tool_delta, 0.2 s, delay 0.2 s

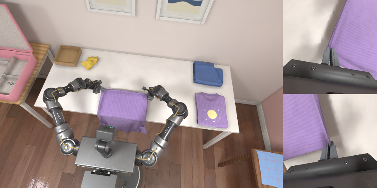R 111 1439 784, -26 90 34, 21 -29 93, 4. L -286 1440 837, 59 78 22, 5 24 -97, 4. Base. Camera 2344, 3 88 48, 100 -4 0

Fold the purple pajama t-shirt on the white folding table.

R499501501500500500501 L499499501500500500496 B619500500
